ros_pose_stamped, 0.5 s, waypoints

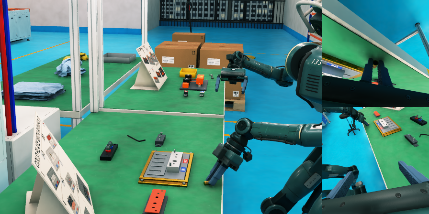R 365 -287 192, 29 77 -57, 94 -35 0, 110. L 546 308 16, 55 14 -82, -25 97 0, 13. Base. Camera 806 1636 626, -6 -96 -26, -100 6 2
right_pose: {position: {x: 0.3649, y: -0.2870, z: 0.1919}, orientation: {x: -0.729, y: -0.504, z: -0.381, w: 0.264}}
right_gripper: {position: 0.1100}
left_pose: {position: {x: 0.5461, y: 0.3076, z: 0.0156}, orientation: {x: -0.119, y: 0.947, z: 0.036, w: 0.297}}
left_gripper: {position: 0.0133}
base: {forward: 0.0000, left: 0.0000, turn_left: 0.000}

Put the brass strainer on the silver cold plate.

right_pose: {position: {x: 0.3649, y: -0.2871, z: 0.1918}, orientation: {x: -0.729, y: -0.504, z: -0.381, w: 0.264}}
left_pose: {position: {x: 0.5249, y: 0.3350, z: 0.0886}, orientation: {x: -0.342, y: 0.931, z: 0.043, w: 0.124}}
left_gripper: {position: 0.0098}
